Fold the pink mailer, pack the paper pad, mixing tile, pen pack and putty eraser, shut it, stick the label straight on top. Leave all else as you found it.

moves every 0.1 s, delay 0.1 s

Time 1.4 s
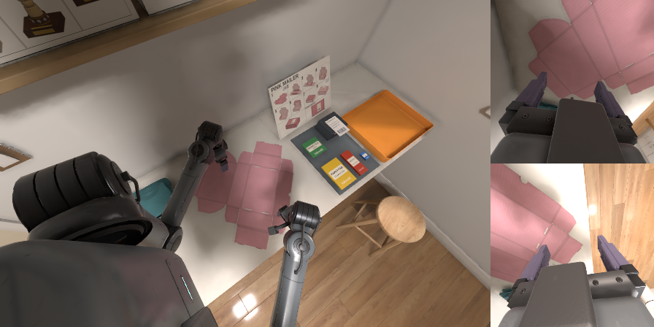C565 R543692274500600500552500415094e516649188 L474691342502600500552499414094e439651259 E556565

R509506470499510500500 L540506463501511495500
R510506469500511500460 L543505461501512495500
R511506468500512500460 L544505461500513494464e493496484
R511506468499512500460 L544506460500513493500e494496487
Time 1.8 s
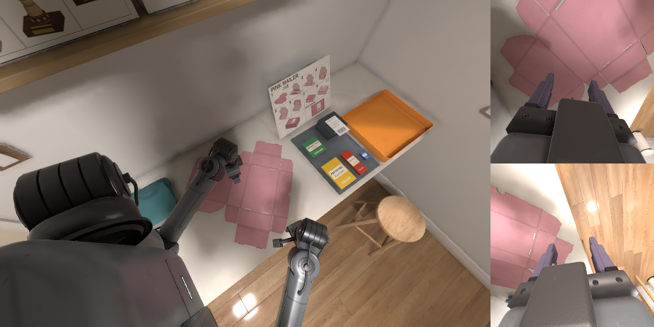C565 R547695260500600499537500407050e514651177 L492694325510600500535497406054e436650251 E556565

R510506469499511500460 L543506461501513494500
R510506468499511499465 L544506461501513494500
R511506468499511499500 L544506461500513494500
R511506468499511500500 L544506461500513494500
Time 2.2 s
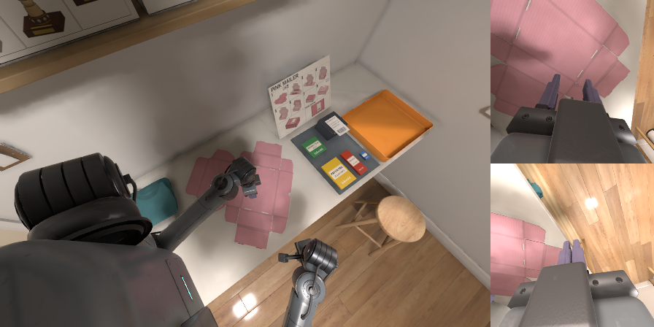C565 R552698246500600498521498402000e512652166 L512697308518598499515496401047e434649249 E556565

R511506469499511500500 L544505461501513493500
R510506469500512500500 L544505461500513494500
R511506469500512500500 L544505461500513494500
R511506468499511500500 L544505462501512494500
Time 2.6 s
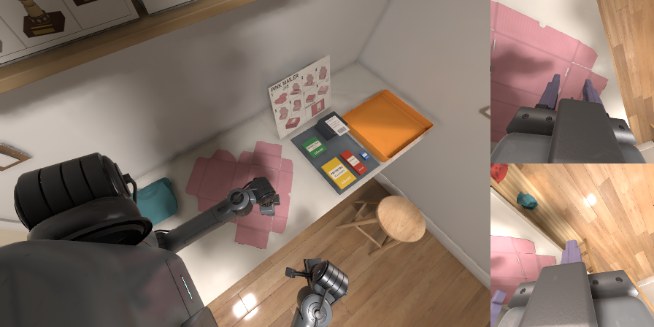C565 R557700232499600498503498400000e508651158 L532699290527596495495496400047e436650252 E556565

R511506469499511500500 L543506462501512494500
R510506470499511499500 L542506463500512494500
R509505472499510499500 L539505465500512494500
R508505476499508500500 L533504471500510495500
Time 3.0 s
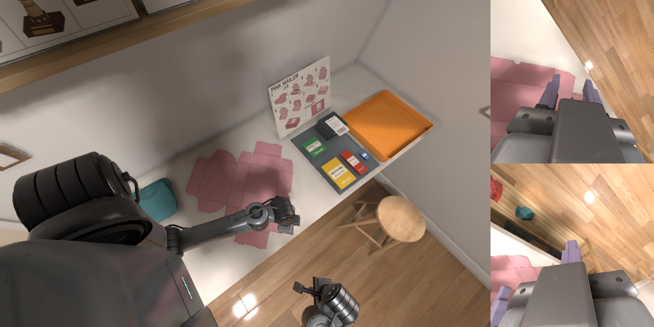C565 R561703219500600497486497401000e503650152 L550702274533594491476499403047e444651256 E556565

R506504483500506500500 L525502479500507497500
R503502491 L513501489500504498500
R501500497500501500500 L503500497
hold
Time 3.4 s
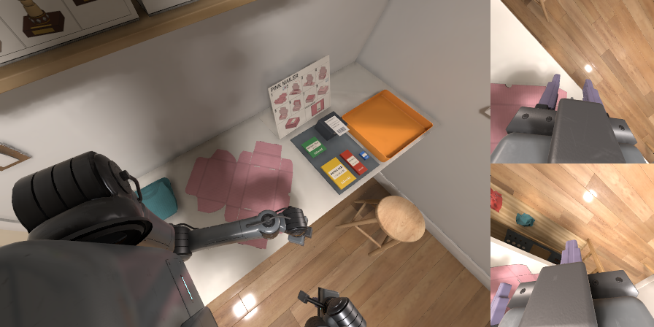C565 R563704214499600497481497402000e500650151 L557703268535593488469500405047e448651257 E556565

R500500501
hold
hold
B500499502
B501497506
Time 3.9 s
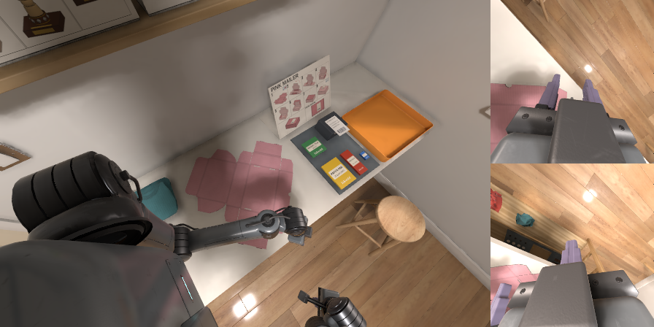C565 R563704214499600497480497402000e501650151 L557702268536593488469500405047e448651256 E556565

B502495512
L501500500 B504492519
B505489526
B506487533
